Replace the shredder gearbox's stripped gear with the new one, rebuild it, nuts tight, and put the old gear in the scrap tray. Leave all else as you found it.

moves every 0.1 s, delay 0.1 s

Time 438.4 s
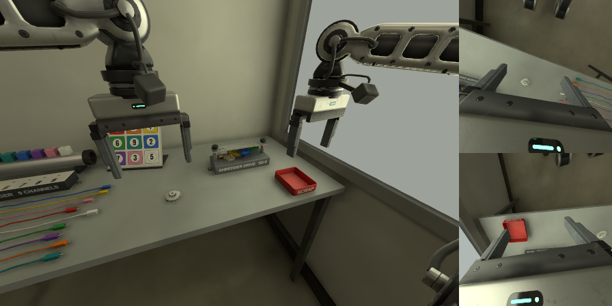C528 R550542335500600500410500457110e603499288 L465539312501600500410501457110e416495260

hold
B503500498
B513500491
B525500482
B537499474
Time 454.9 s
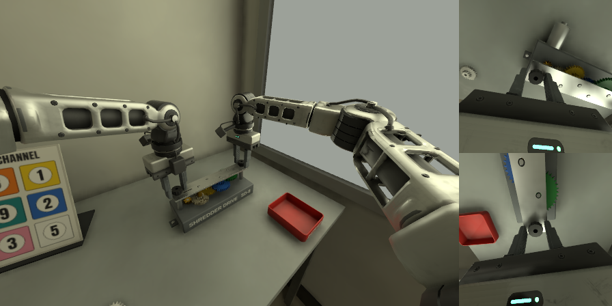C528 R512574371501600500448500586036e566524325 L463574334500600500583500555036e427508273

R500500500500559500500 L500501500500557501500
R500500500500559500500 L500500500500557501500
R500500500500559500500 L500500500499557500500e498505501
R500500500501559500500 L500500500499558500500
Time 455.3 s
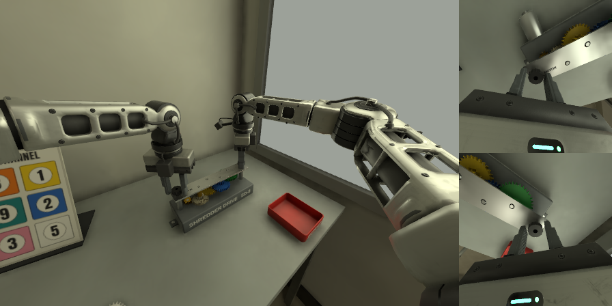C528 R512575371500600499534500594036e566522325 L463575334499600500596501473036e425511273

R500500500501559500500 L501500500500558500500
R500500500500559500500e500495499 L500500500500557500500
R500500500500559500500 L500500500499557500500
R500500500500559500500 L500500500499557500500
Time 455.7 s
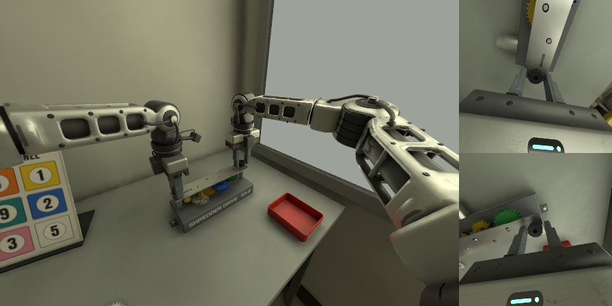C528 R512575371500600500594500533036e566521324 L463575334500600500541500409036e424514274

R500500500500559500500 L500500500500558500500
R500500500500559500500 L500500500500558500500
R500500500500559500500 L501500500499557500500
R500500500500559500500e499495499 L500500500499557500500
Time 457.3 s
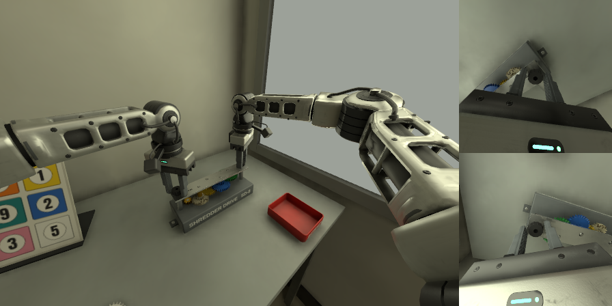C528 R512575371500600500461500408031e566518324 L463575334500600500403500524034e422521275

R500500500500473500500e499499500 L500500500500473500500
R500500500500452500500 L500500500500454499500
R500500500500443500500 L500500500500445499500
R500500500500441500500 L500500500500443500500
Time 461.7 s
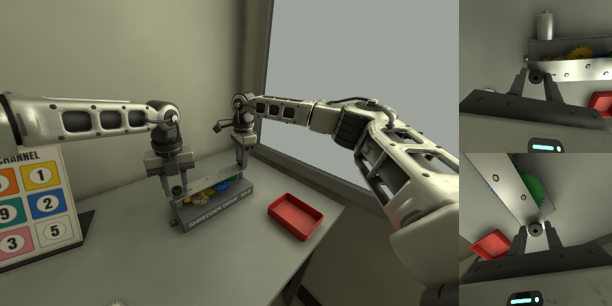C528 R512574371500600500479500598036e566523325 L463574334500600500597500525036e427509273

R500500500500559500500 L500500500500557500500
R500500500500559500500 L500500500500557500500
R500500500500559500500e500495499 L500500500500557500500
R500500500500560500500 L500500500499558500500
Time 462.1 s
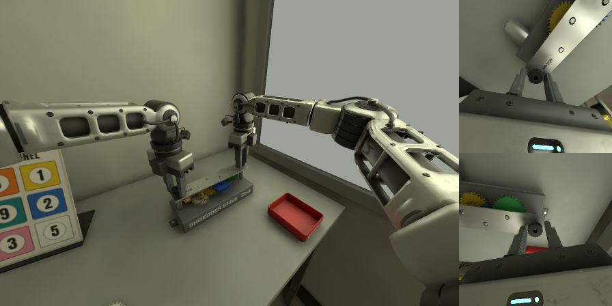C528 R512574371500600500571500571036e566522324 L463574334500600501575500434036e424514273

R499500500500559500500 L501500500499558500500
R500500500500559500500 L501500500500557500500e499504501
R500500500500559500500 L500500500500557500500
R500500500500559500500 L500500500500558500500
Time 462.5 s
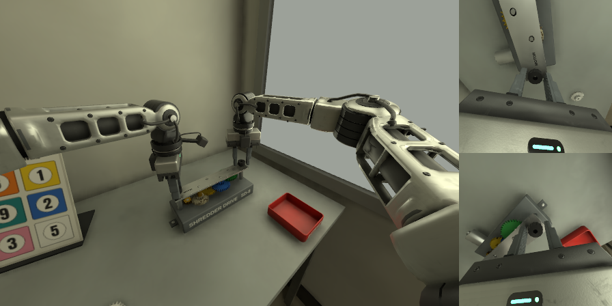C528 R512574371499600500599501489036e567521324 L463574334500600500498500400036e423516274

R500500500500559499500e498494499 L500501500500558500500
R500500499500559499500 L500500500500557500500
R500500500500559500500 L500500500499557500500
R500501500500559500500 L500500501500558501500
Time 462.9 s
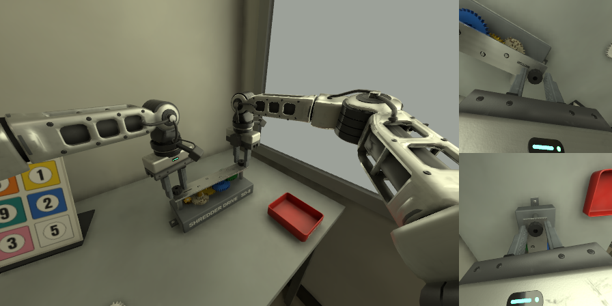C528 R511574371500600500554500416036e566519324 L463574334501600500423501436036e422519274

R500500500500560500500 L500500500500558500500
R500499500500559500500 L500500500500557500500
R500500500500555500500e499493499 L500500500500553500500e501501501
R500500500500535500500 L500500500500533501500
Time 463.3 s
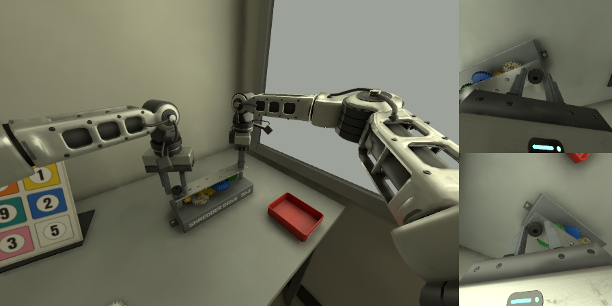C528 R512574371500600500471500404036e566517323 L463574334501600500401501516036e422521275

L500500500500512501500
R500500500 L500500500
hold
R500500500500500500464 L500500500500499500464
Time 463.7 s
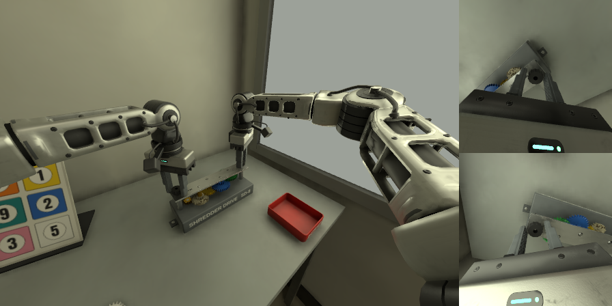C528 R511574371500600500461500408036e566517323 L463574334500600500403500526036e422520275

R500500500500499500500 L500500500500498500500
R500500500500493500500 L500500500500493500500
R500500500500473500500 L500500500500474500500
R500500500500452500500 L500500500500454499500
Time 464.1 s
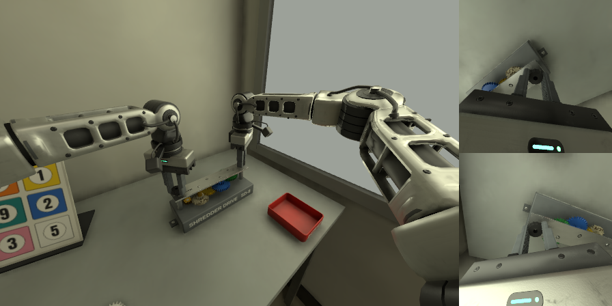C528 R512574371500600500478500403026e566517323 L463574334500600500400500508026e422520275

R500500500500443500500 L500500500500444499500
R500500500500441500500 L500500500500442500500
R500500500500441500500 L500500500501443500500
R500500500500441500500 L500500500501443500500
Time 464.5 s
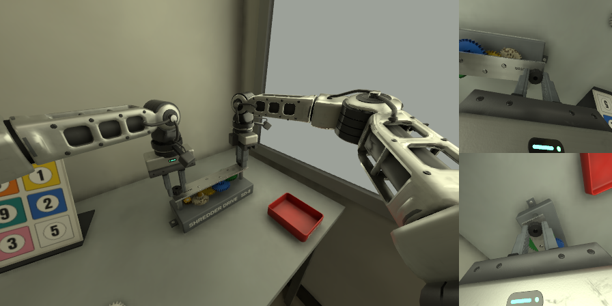C528 R511574371500600500560500420026e566519324 L463574334500600500428500431026e423519274

R500500500500441500500 L500500500501442500500e502492499
R500500500500441500500 L500500500501442500500
R500500500500441500500e500500500 L500500500501442500500
R500500500500440500500 L500500500501443500500
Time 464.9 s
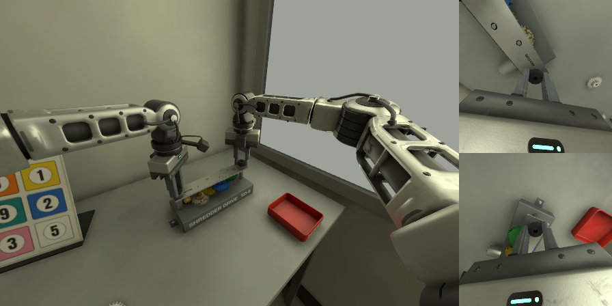C528 R512574371500600500600500496026e566520324 L463574334500600500507500400026e424516274

R500500500500440500500 L500500500501443500500
R500500500500441500500 L500500500501442500500
R500500500500441500500 L499500500501442501500e504490498
R500500500500441500500 L499500500501443501500
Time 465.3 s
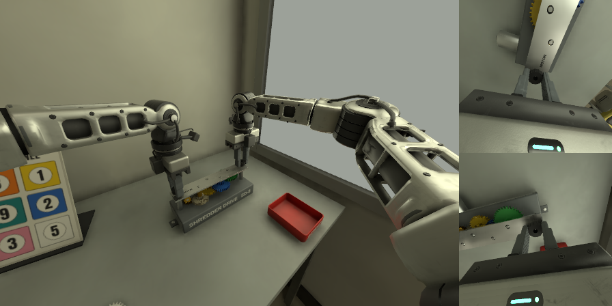C528 R512574371500600500565500576026e567522324 L463574334500600499580499440026e425513274

R500500500500441500500 L499500500501443501500
R500500500500441500500 L499500500501442501500
R500500500500441500500e498499501 L499500500501442501500
R500500500500441500500 L499500500501443501500
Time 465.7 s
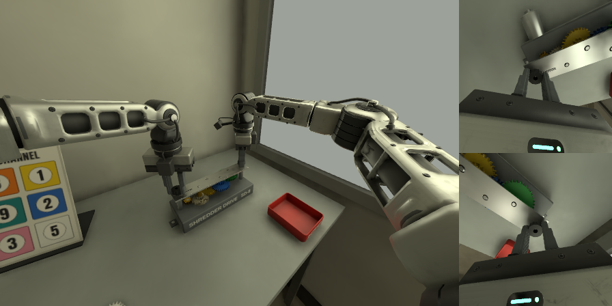C528 R511574371500600500482500598026e567523325 L463574334501600500597499523026e426510273

R500500500500441500500 L499500499500443501500
R500500500500440500500 L499500499500442501500e509489499
R500500500500440500500 L499500499500442501500
R500500500500441500500 L499500499500443501500
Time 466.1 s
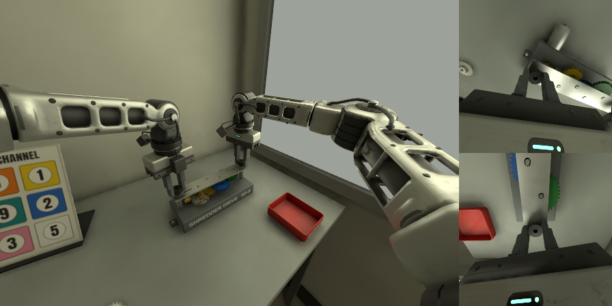C528 R511574371500600500412500548026e567524325 L463574335501600500546499589026e429506272

R500500500500441500500 L499500499500443501500
R500500500500441500500 L499500499499442501500
R500500500500441500500e500499500 L499500499499442501500
R500500500500445500500 L499500499500446501500
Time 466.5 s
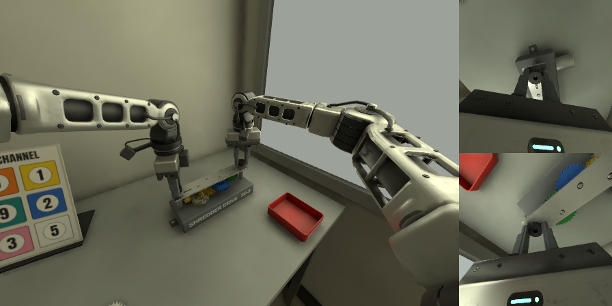C528 R511574371500600500407500462026e567525325 L463574335500600500462500592026e432503271

R500500500500465500500 L499500499499467500500
L499500499499488500500
hold
R500500500500500500500
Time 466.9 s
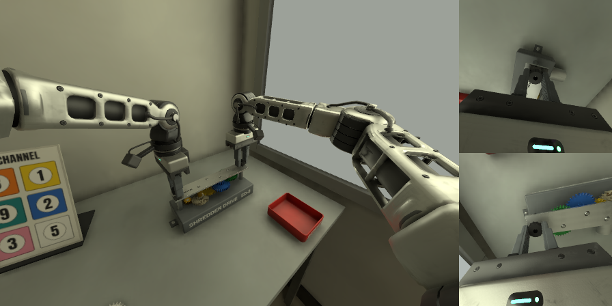C528 R511574371500600500423500436026e567525325 L463574334501600500436500577026e433501271

R500500500500500500510 L499500499499501501511
R500500500500502500500 L499500499499502501500
R500500500500507500500 L499500499500508500500
R500500500500527500500 L501500500500527500500
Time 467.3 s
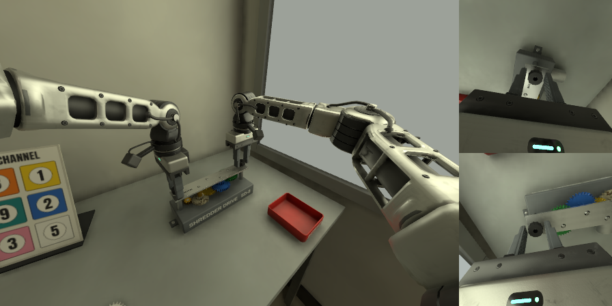C528 R512574371500600500421500439036e567525325 L463574334500600500440500580037e433502271

R500500500500548500500 L501500500499547500500
R500500500500557500500 L500500500499556500500
R500500500500559500500e500496499 L499500501500557500500
R500500500500559500500 L500500500500557500500
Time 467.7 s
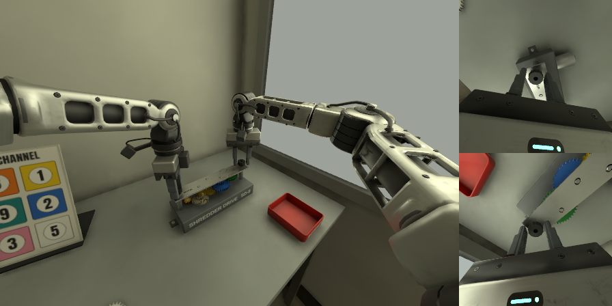C528 R512574371500600500401500514036e567524325 L463574334500600500513500599037e430505272

R500499500500559500500 L501500500500557500500
R500500500500559500500 L500500500499558500500e496506502
R500500500500559500500 L500500500499558500500
R500500500500559500500 L500500500500557500500
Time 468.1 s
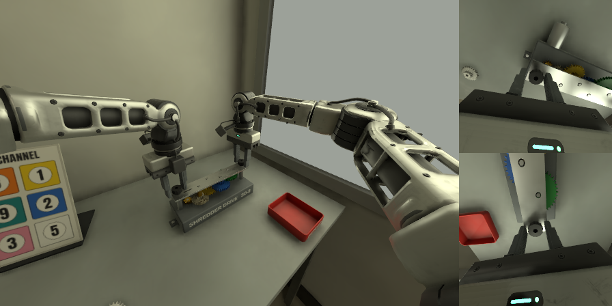C528 R512574371500600500448500586036e567523325 L463574334500600500584501555037e427508273

R500500500500559500500 L500501500500557500500
R500500500500559500500e500495499 L500500501500558500500
R500500500500559500500 L500500500499558500500
R499500500500559500500 L500500500500557500500
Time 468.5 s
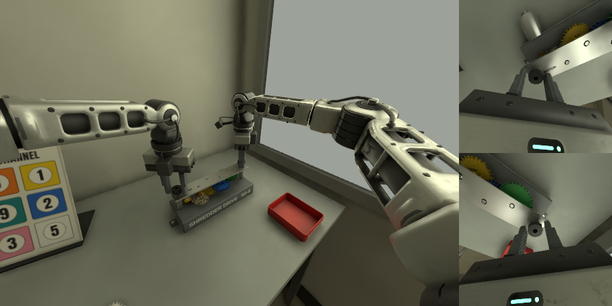C528 R512574371500600500524500597036e567522324 L463574334500600500598500482037e426511273

R500500500500559500500 L500500500500557500500
R500500500500559500500 L500500500500558500500
R500500500500559500500 L501500500499558500500
R500500500500559500500e499494499 L501500500499557500500e500504501
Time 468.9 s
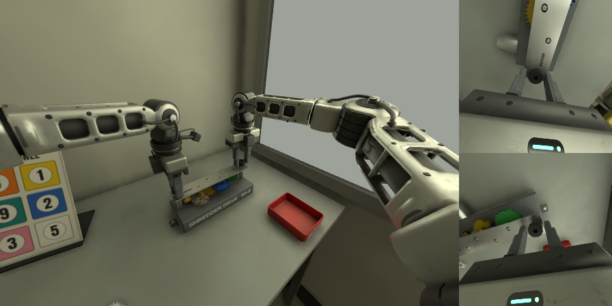C528 R512574371500600500595500533036e567521324 L463574334500600500540500408037e423515274

R500500500500559500500 L501500500500557500500
R500500500500559500500 L500500500500557500500
R500500500500559500500 L499501500500558500500
R500500500500559500500 L500500500500558500500
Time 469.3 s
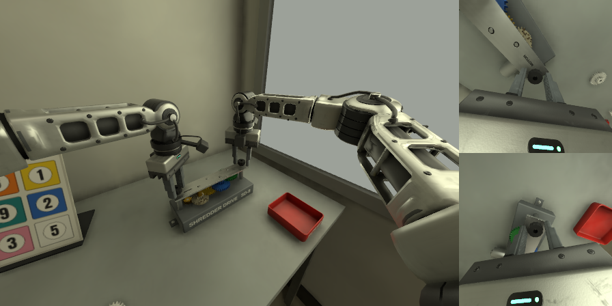C528 R512574371500600500585501447036e566519324 L463574334501600501456501410037e423517274

R500500500500559500500 L500500500499557500500
R500500500500559500500 L500500500499557501500
R500500500499559500500e498494499 L500500500500558500500
R500500500499559500500 L500500500500558500500
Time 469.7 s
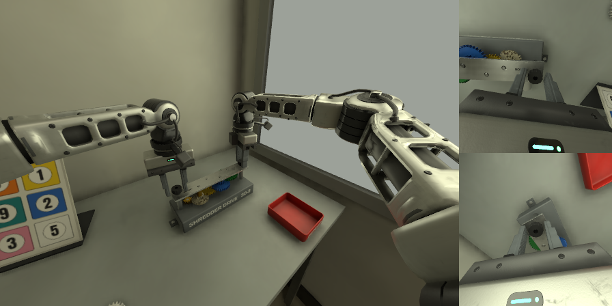C528 R511574371500600500513500401036e566518324 L463574334501600500403501475037e422520275

R500499500500555500500 L500500500500553500500
R500500500500535500500 L500500500500533500500
L500500500500512500500
hold
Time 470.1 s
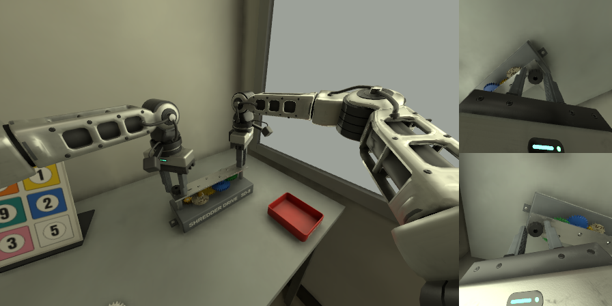C528 R512574371500600500460500408036e566517323 L463574334501600500404501526037e422521275

hold
R500500500500498500464 L500500500500498500464
R500500500500493500500 L500500500500493500500
R500500500500473500500 L500500500500474500500e501494499
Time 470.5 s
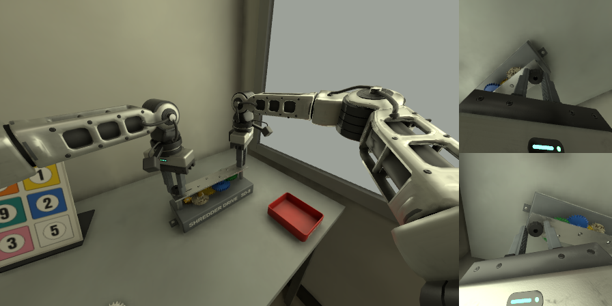C528 R511574371500600500465500406026e566517323 L463574334501600500402501522026e422521275

R500500500500452500500 L500500500500453500500
R500500500500443500500 L500500500500444500500
R500500500500441500500 L500500500500443500500
R500500500500441500500 L500500500500443500500
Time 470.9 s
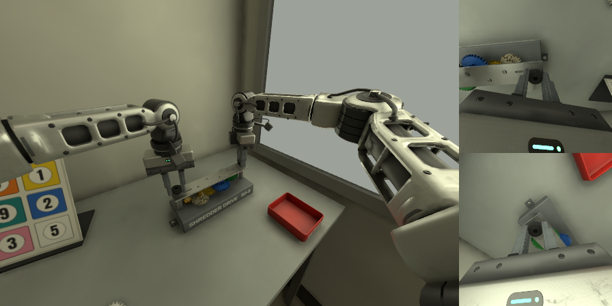C528 R511574371500600500542500409026e566519324 L463574334500600500415500448026e423519274

R500500500500441500500e501502500 L500500500501442500500
R500500500500441500500 L500500500501442500500
R500500500500441500500 L500500500501442500500
R500500500500441500500 L500500500501442500500
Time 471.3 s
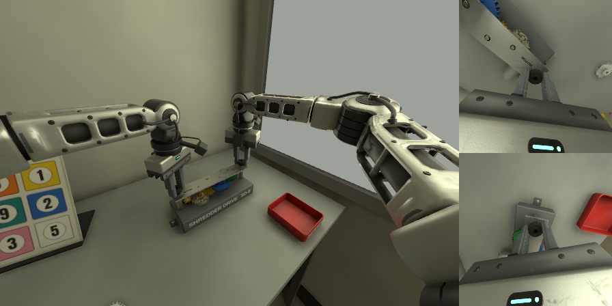C528 R511574371500600500597500475026e566520324 L463574334500600500485500401026e423517274

R500500500500441500500e501501500 L499500500501443500500e502491498
R500500500500441500500 L499500500501443500500
R500500500500441500500 L499500500501442501500
R500500500500441500500 L499500500501442501500
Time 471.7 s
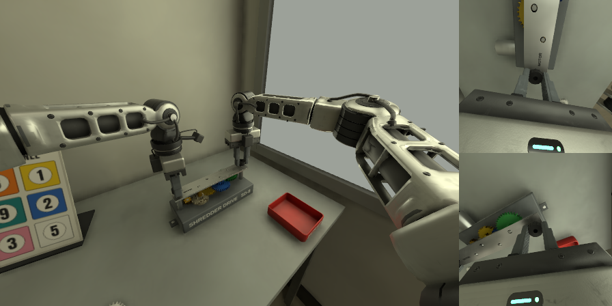C528 R512574371500600500581500559026e566521324 L463574334500600500566500424026e424514274

R500500500500441500500 L499500500501443501500
R500500500500441500500 L499500500501443501500
R500500500500440500500e500500500 L499500499501442501500
R500500500499440500500 L499500499500442501500e506489498
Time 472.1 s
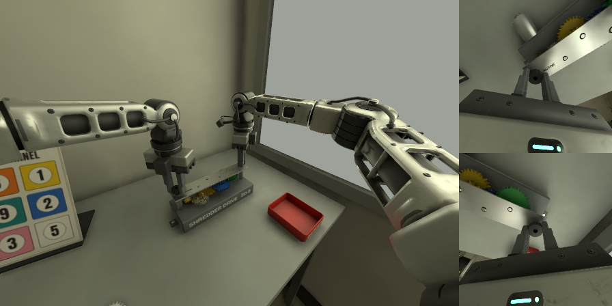C528 R512574371500600500504500600026e567522324 L463574334500600500600500501026e425511273

R500500500500441500500 L499500499500443501500
R500500500500441500500 L500500499500443501500
R500500500499441500500 L500500499500442501500
R500500500500441500500 L500500499500442501500
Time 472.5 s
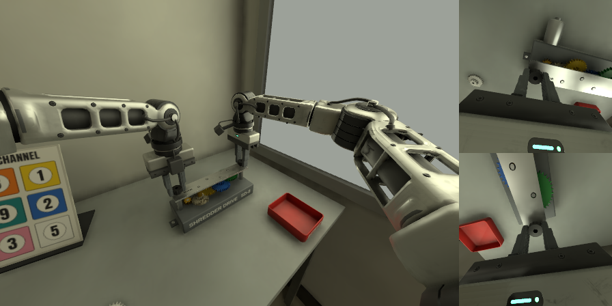C528 R512574371500600500425500566026e567524325 L463574335500600500564500577026e428507272

R500500500500441500500 L500500499500442500500
R500500500500441500500 L500500499500443500500
R500500500500441500500e501499499 L500500499500443500500
R500500500500441500500 L500500499500442500500e510490497
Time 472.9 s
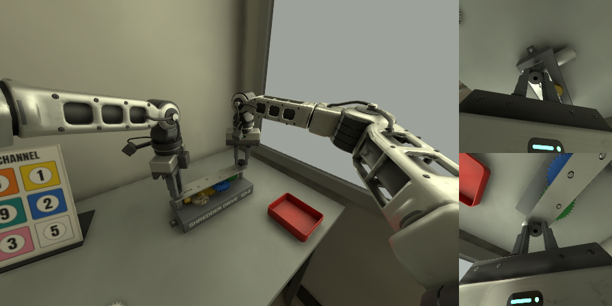C528 R512574371500600500401500484026e567524325 L463574334500600500483500599026e431504272

R500500500500445500500 L500500499500446500500
R500500500500465500500 L500500499500467500500
L499500500500488500500
R500500500500498500500
